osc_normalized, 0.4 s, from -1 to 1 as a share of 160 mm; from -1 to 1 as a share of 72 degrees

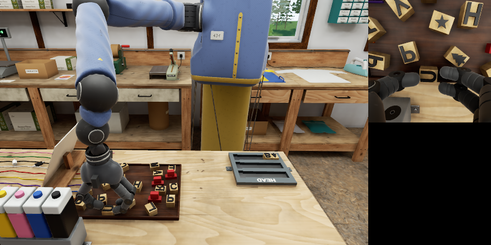R 944 -248 29, -1 0 -100, -21 98 0, 32, tips 0 -28 159, 15 26 160, -15 27 160. Base. Camera 1360 93 554, -87 -23 -44, -25 97 0

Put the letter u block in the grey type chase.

[-0.007, 0.002, -0.019, 0.000, 0.000, 0.000, 0.58, 0.000, 0.000, 0.000, 0.000, 0.000, 0.000, 0.000, 0.000, 0.000, 0.000, 0.000, 0.000]
